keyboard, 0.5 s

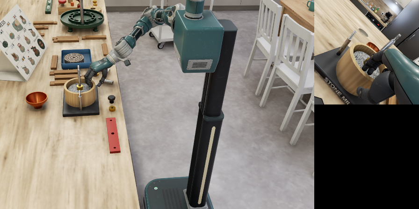R -251 958 1492, -29 95 -16, -82 -33 -47, 36, tips 15 21 124, 23 72 125, 6 72 125, -10 40 66, -21 39 59. Base. Camera 1959, 3 58 81, 100 -6 0

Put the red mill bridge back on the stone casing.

> r91
